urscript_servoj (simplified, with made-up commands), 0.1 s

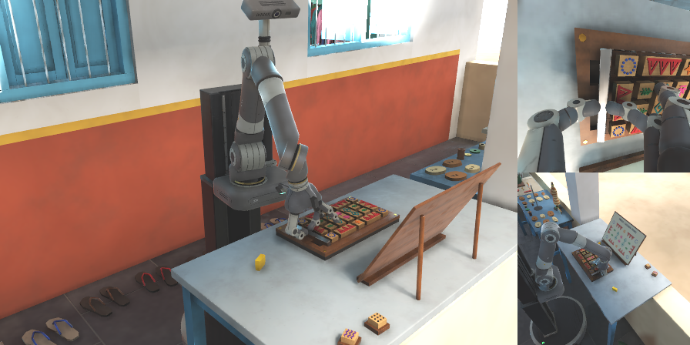R joints 8 14 -4 117 0 65 -141, 490 -28 923, -4 25 -97, -16 95 25, 7, tips 0 -17 159, 30 95 176, 0 13 161, -30 100 175. Torso joints 667. Base. Camera 1573 -843 1652, -80 47 -36, 51 86 -2
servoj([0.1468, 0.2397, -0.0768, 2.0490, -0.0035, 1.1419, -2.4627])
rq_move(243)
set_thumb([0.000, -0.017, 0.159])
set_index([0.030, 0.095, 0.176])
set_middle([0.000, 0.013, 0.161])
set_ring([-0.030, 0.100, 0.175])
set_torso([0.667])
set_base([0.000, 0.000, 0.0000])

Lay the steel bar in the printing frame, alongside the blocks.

servoj([0.1468, 0.2390, -0.0774, 2.0487, -0.0055, 1.1429, -2.4623])
rq_move(255)
set_thumb([0.000, -0.009, 0.155])
set_index([0.030, 0.094, 0.177])
set_middle([0.000, 0.002, 0.155])
set_ring([-0.030, 0.099, 0.175])
set_base([0.000, 0.000, -0.0002])
